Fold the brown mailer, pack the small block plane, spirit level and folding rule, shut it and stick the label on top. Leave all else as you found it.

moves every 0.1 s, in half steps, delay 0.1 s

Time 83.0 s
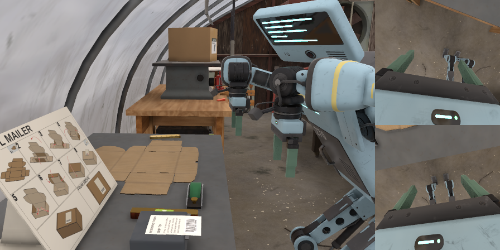C514 R544578541500600501502499600110e557528616 L559575442499600500502500600110e613524386

hold
R500496500 L500496500
R500486500e496508500 L500486500e505474503
R500472500e495508497 L500472500e510452508
R500462500e497498496 L500462500e511444509
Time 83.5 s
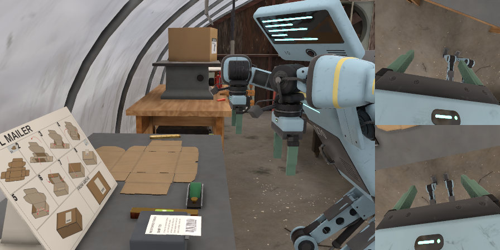C514 R544574541500600500502500600110e556529616 L559572442499600500502500600110e614518387

R500456500e498490495 L500456500e511446509
R500460500501500503500e500484496 L500460500499500502500e508450507
R500462500e502480497 L502462501e507450504
R500460500e504472497 L500460500e508444507
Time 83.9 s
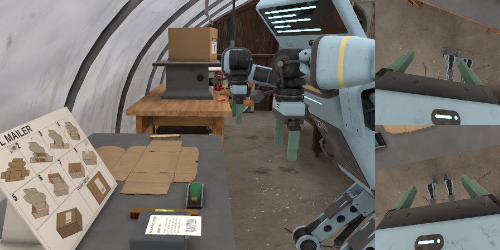C514 R544565541498600501503499600110e556525615 L559563442498600500502500600110e616507389

R500462500e504470497 L500462500e508448507
R500466500e504474497 L500466500e506454506
R500464500e504474497 L500466500e506454506
R500464500e505472498 L500464500502500501500e507454504
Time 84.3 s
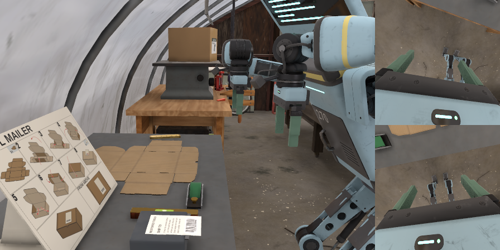C514 R544557541499600501502499600110e557519614 L559554442498600500502500600110e617496390

R500460500e506468497 L500460500e509448505
R501458498e508464498 L500458500e507442508
R500460500e508464498 L500460500e507442508
R500462500e510466499 L500462500e507444508
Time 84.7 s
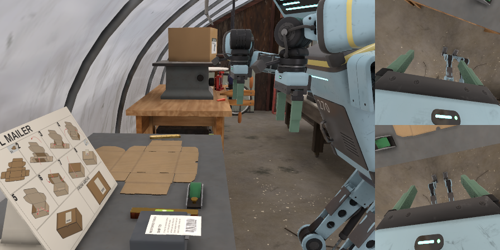C514 R544547541499600501502499600110e559511614 L559545442498600500502500600110e619484392

R500462500499500502500e512466500 L500462500e507444508
R500462500e513466498 L500462500e506444510
R500466500500500500500e514468496 L500466500e504444509
R500474500e516470495 L500472500e502442513
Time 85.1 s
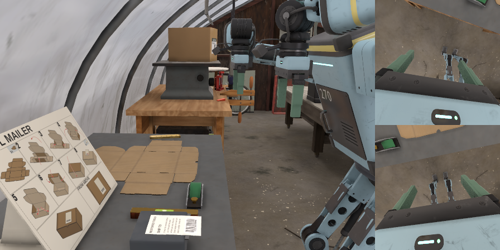C514 R544538541498600501502499600110e561504613 L559536442498600500502500600110e620471394

R500482500501500498500e517474498 L500480500e499444513
R500498500499500497500e511494497 L500496500499500497500e494468510
R498506499499500497500e501506498 L498504499
Re498508499
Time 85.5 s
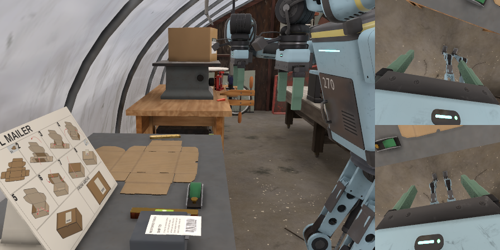C514 R544539541500600501502499600110e564502612 L559536442500600500502500600110e619464396

hold
hold
hold
hold
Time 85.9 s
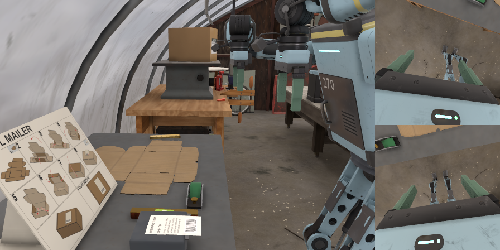C514 R544538541500600501502499600110e564502612 L559535442499600500502500600110e619464396

L499498497
L500496491500498500500
L502494485501496503500
L503492483501494503500
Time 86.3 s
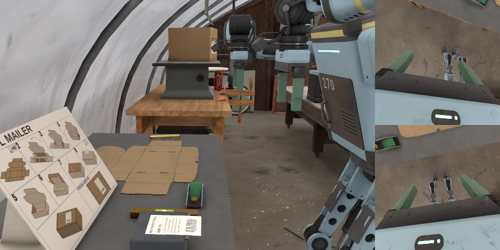C514 R544538541500600500502500600110e564502612 L559534440498600500500500600110e620465395

L503494479501492503500e521506491
L502492471500492504500e525506491
L503492470500492504500e530510487
L504492468503490504500e531514485
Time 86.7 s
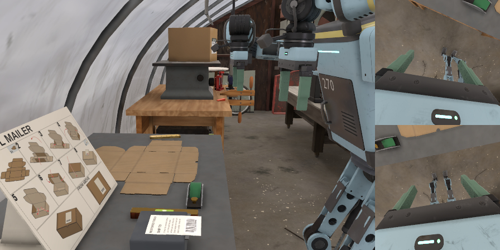C514 R544538541500600500502500600110e563502612 L560533434495600501493499600110e626467393

L506494464503488504500e530520483
L507496463503488504500e534524480
L509498464504488505500e533526482
L510500466504490505500
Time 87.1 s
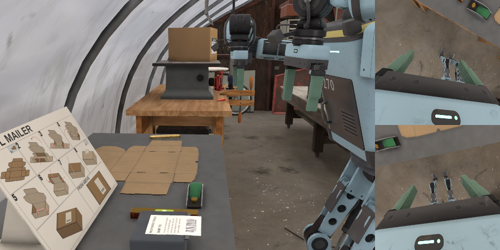C514 R544538541500600501502499600110e564502612 L561532427492600503485495599110e633472388

L509502468504490505500
L507506472507490504500
L505508475508492502500e522540485
L505510480508492502500e518546485
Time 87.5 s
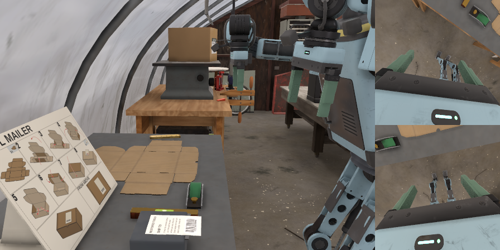C514 R544538541500600500502500600110e564502612 L563533420489599508479490597110e639481384

L502514485508494502500e513550484
L500514491508496502500e505550487
L497516498508498502500e500552488
L492516502506500501500e491550491
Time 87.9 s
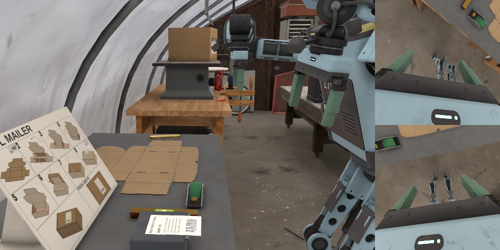C514 R544538541500600500502500600110e564502612 L563537418487598514476483595110e641492381

L489516508506502501500e486550492
L489514512506504501500e482546495
L484512516503506502500e477540496
L482512520502508501500e467536498
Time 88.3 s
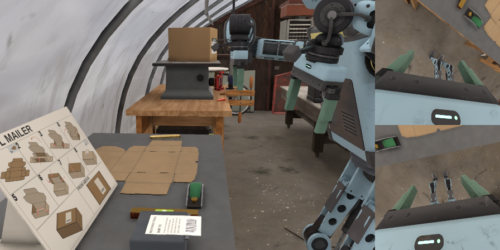C514 R544538541500600501502499600110e564502612 L560540421486597519479478595110e637502380

L480508523502508501500
L479504525502508501500
L479500525499510502500e462522502
L479498525496510503500e459510507
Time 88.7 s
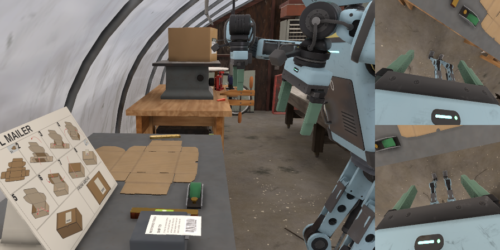C514 R544538541500600501502499600110e564502612 L556541426487597521485478596110e629509381

L478494527494510503500e459506507
L481496526495510502500e461504508
L482496524495510502500e463502509
R500498500 L482490520494510503500e465500510
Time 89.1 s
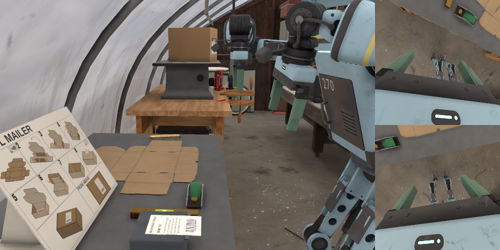C514 R544538541500600501502499600110e563502612 L551540431487598517493482598110e620510382

L483490518494508503500e470496509
L486492517495506502500e476492507
L488492514495506502500
L490492510495506502500
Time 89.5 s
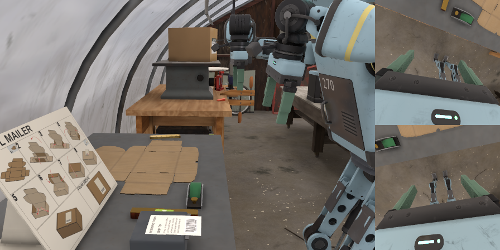C514 R544537541500600501502499600110e564502612 L548538435486598513499487599110e615509384

L492494510495504502500
L493492508496502503500e488490505
L494494506497502501500
hold
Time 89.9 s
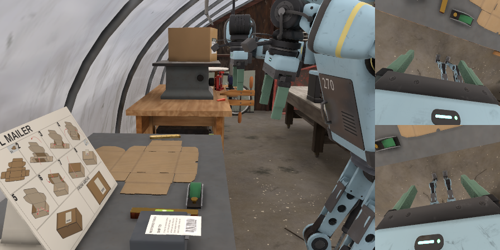C514 R544538541500600501502499600110e564502612 L546537437485598510501490599110e611508385

hold
R510498487490506494500e502494508
R522494473477516485500e505494516
R534486459464526473500e506512522
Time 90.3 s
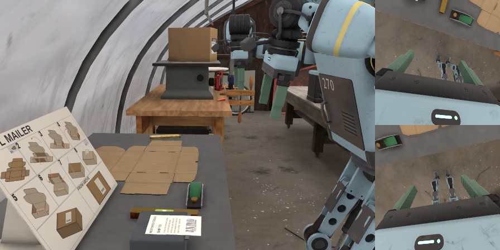C514 R546537538505600492508507599110e564501614 L546537437486598510501490599110e611508385

R541474447455532466500
R545456440448540457500
R541436438444548448500
R532416442445552439500
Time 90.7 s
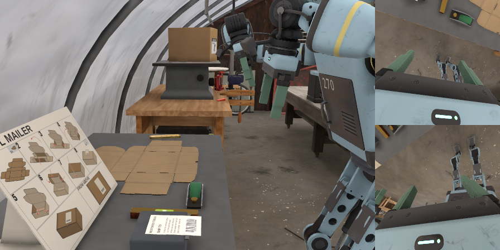C514 R556528525525584452544535583110e566509619 L546537437486598510501490599110e611508385

R520404452447552434500
R503392463449552431500
R487384474451552427500e517530530
R469380490452552423500e518524533
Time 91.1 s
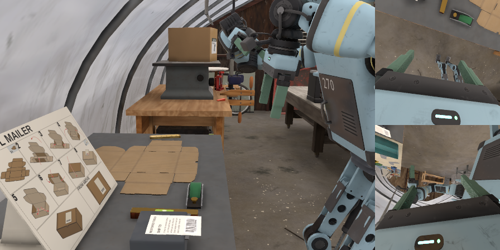C514 R556502516529536412590520538110e569517625 L546537437485598510501490599110e611508385

R452380503454550419500e520522534
R435388521454548417500
R423394535454546415500
R409410552455544413500
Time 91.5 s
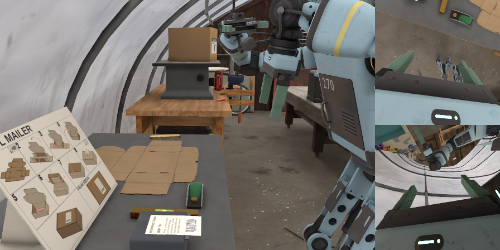C514 R544480520507497400596473508110e573520633 L546537437485598510501490599110e611508385

R401424566455544413500
R396444579453542412500
R395462590452540409500
R395486602452540409500
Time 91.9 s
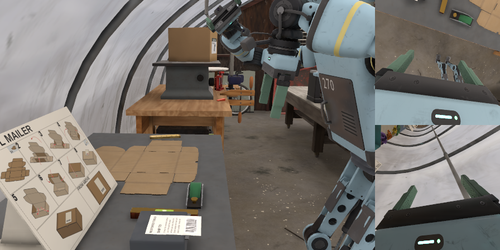C514 R521468536465473411559419502110e581511645 L546537437486598510501490599110e611508385

R402508610453542412500
R410534620453542412500
R422552624453542412500
R440570620454542415500
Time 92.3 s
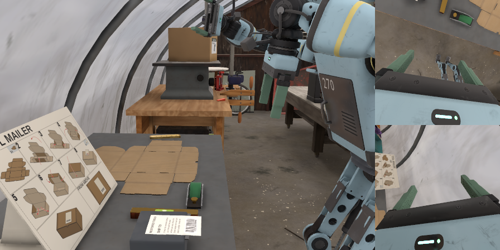C514 R502473561424482437500404527110e594491654 L546537437486598510501490599110e611508385

R457582614458540419500
R479594607459540422500
R498598602460542423500
R519608598461542421500
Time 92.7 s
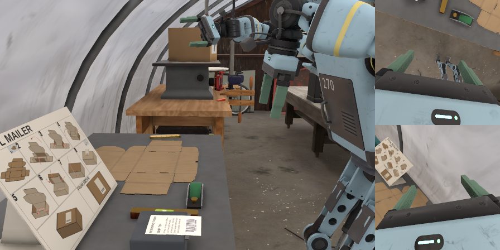C514 R497493586408517464463431562110e603482658 L546537437486598510501490599110e611508385

R540614596462544420500e537502520
R564616586463546418500e533518523
R587614578466548417500e530528524
R606602568472548418500
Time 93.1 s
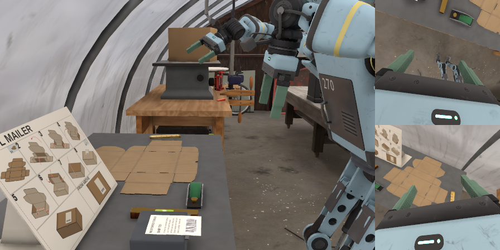C514 R513520607428568484464484592110e611485663 L546537437485598510501490599110e611508385

R623588559477546418500
R630572550483542424500
R628554542488536431500
R608536533493530443500
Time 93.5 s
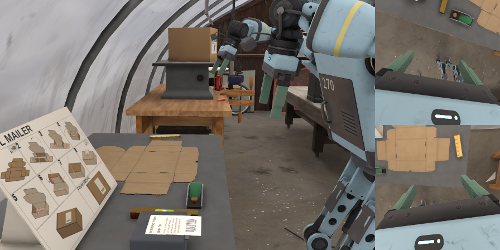C514 R537534617465593489489507599110e619490667 L546537437485598510501490599110e611508385

R583520523497522457500
R550508512498512474500
R519502504501504489500
hold
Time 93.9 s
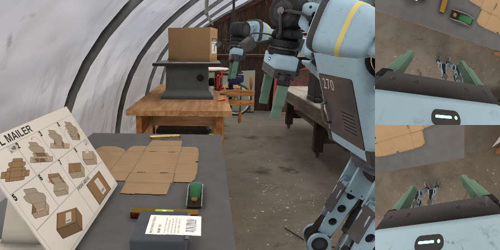C514 R550537620485598490502510599110e621492668 L546537437485598510501490599110e611508385

hold
hold
hold
R500500500 E497500
E479500
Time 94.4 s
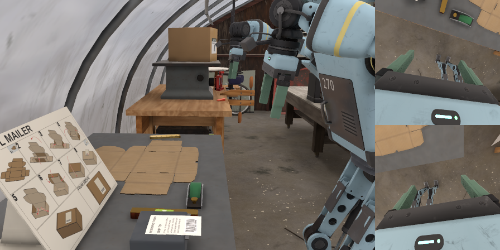C514 R550537620485598491502510600110e621492668 L546537437485598510501490599110e611508385

E449499
E418499
E402499
E406499
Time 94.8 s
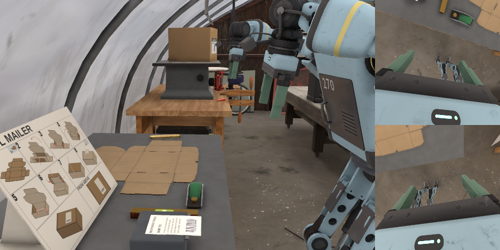C514 R550537620485598491502510600110e621492668 L546537437485598510501490599110e611508385

E432499
hold
hold
hold
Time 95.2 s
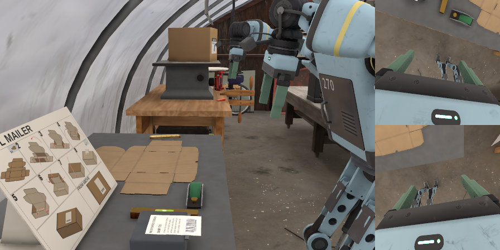C514 R550537620485598491502510600110e621492668 L546537437485598510501490599110e611508385

hold
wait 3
B503499499
B510498497
B520496495
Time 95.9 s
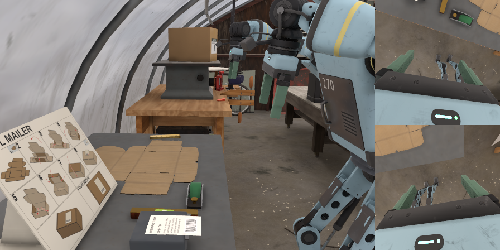C514 R549536620485598491502510600110e620492669 L546536437485598510501490599110e609508386

B531493493
B540491490
B547489488
R498502502 B554488486
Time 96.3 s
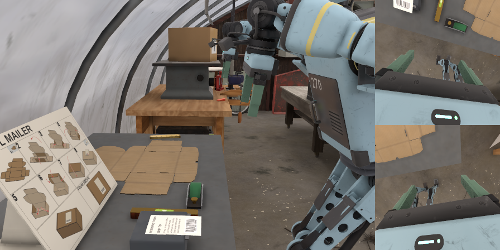C514 R537537626484598491504510599110e607492674 L529537443486598511504490599110e589508391

B559487485
B562486484
B564485484
B565485484
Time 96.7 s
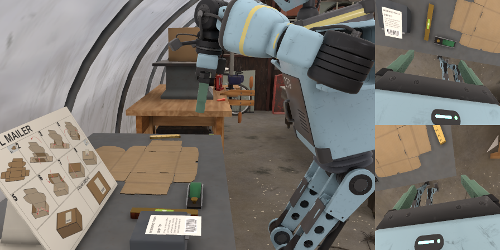C514 R515537638484598492509510599110e588492683 L498537456486598511509490599110e555508402

B563485484
B560486484
B555487486
B549489487
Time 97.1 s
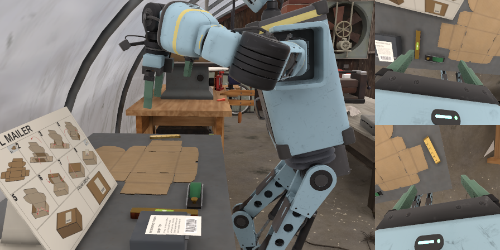C514 R493537652484598493514510599110e569492692 L467537471487598512514490599110e522508413

B542491489
B534493491
B525494494
B515496496
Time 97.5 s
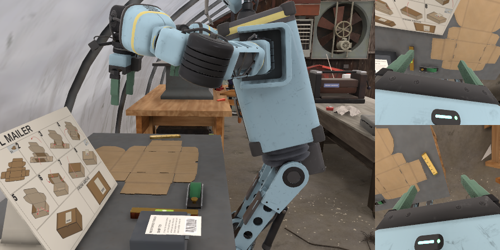C514 R480537662484598493517510598110e558492699 L448537481488598512517490598110e504508421

B506499499
hold
hold
hold
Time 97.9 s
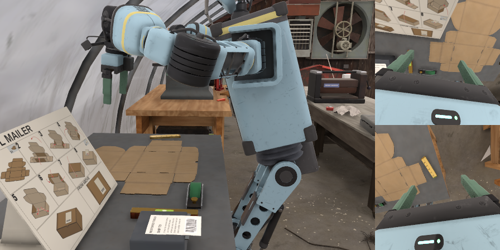C514 R478537663484598493517510598110e557492699 L446537482487598512517490598110e502508421

hold
hold
hold
hold
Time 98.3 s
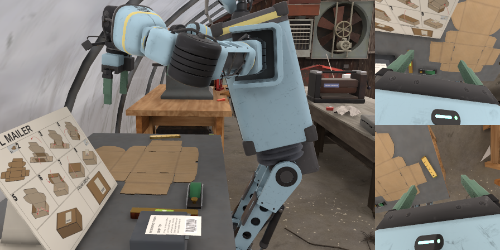C514 R478537663484598493517510598110e556492699 L446537482487598512517490598110e502508421

R490520479500498498460 L498526511500498498460
R476540456499498496460 L494556525499498496460
R464558437499496496460 L490580536499498494460
R461566428499496496460 L489592541499496494460
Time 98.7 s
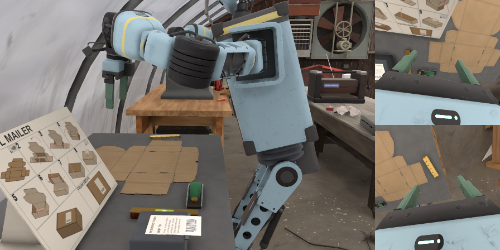C514 R475542656485599493516510598079e548490697 L445545486489599512516490598082e499511423

R462570424499496496469e415484468 L491598542499494494466
R460570422499496496500 L492598544501496492500
R460570422499496496500 L492598544501496492500
R460570422497496494500 L489600543499496494500e467536532
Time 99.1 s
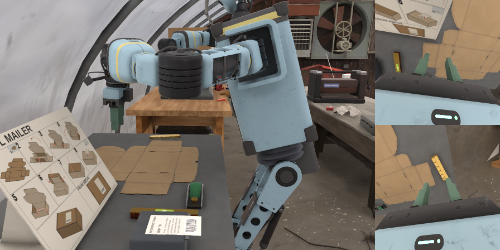C514 R466558640490599492514509599041e528488689 L443566495495599511512490599040e492519429

R460570422497496494500 L489598543499496494500e468536536
R460570422499494496500 L491592542499496494500e470540538
R458570422499494496500 L494576536499496496500e477534532
R460570422499496496500 L496556525499496496500
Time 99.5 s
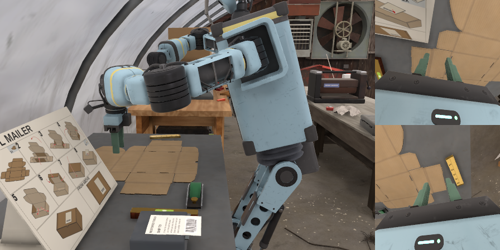C514 R458574622495599491510509599041e509493677 L441587505500600510508490599040e485527438

R460568422497496496500e430536429 L496526513
R460568426497496496500
R469556441500498498500 L500500498
R478540455500498498500
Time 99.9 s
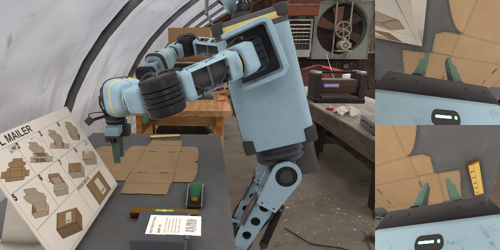C514 R449589606499600490508510599041e496502662 L440593507501600510506490599040e484529439

R486520476
hold
hold
hold
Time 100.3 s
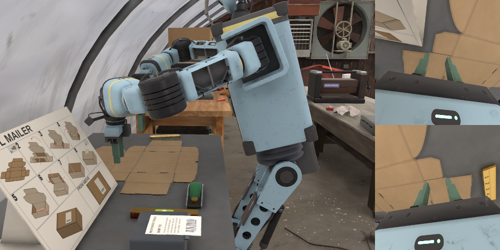C514 R447593602499600490507510599041e493504658 L440593507501600510507490599040e484529439

R500534500 L500532500
R500566500 L498564498
R500578500e491542483 L498574500
R498566500e493534483 L498562502
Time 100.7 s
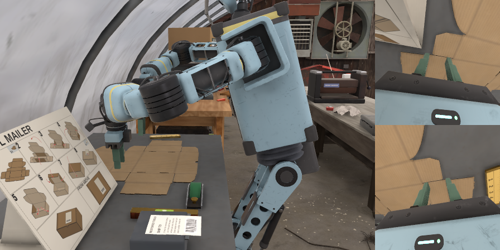C514 R447602601500599490507510599041e492511656 L440602507501600510506490599040e484533441

R500554498e495532485 L500552502
R499542496 L501540504
R500522498 L501522504
hold
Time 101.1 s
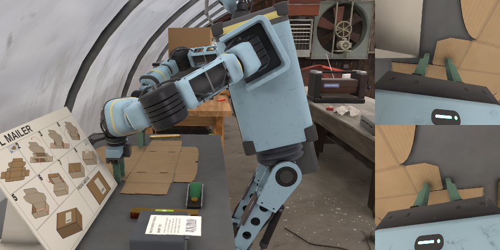C514 R446612601499600490507510599041e491516653 L440611507500600509507491599041e484536443

hold
R502506489 L502508510
R501504482 L502504520
R501502473 L503502528
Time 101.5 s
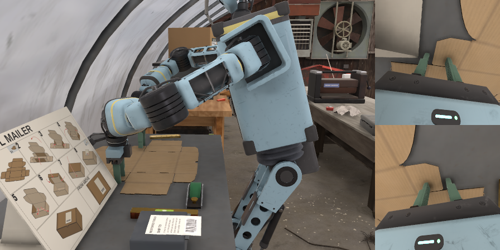C514 R446612601499600492507508599042e491516652 L440611508500600508506492600042e483537444

R501502471 L503502528
R501496482 L501496518
R501490484 L500490514
R499478482490498500500 L501478516512502500500
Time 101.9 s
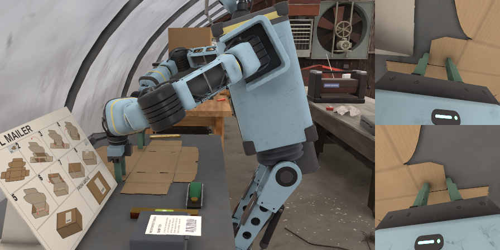C514 R447612599499600493507507599043e490516651 L440611510501600507506493600042e483537445

R498470480484498501500 L501470518516502501500
R500464478478500502500 L502464520523500506500
R502460475470500501500 L502460524530498511500
R501458469466498502500e521498539 L503458530535496516500
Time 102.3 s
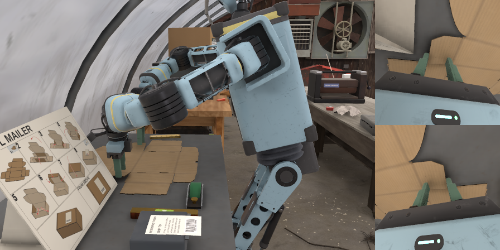C514 R446605598499599483507517598043e493514658 L440604511497598518506483598043e486535439

R502460463464498502500 L504458536538494518500
R500462457466500502500 L504462544535494516500
R500468457468500502500 L504468544533496512500
R502472477476498500500 L502472524526496510500
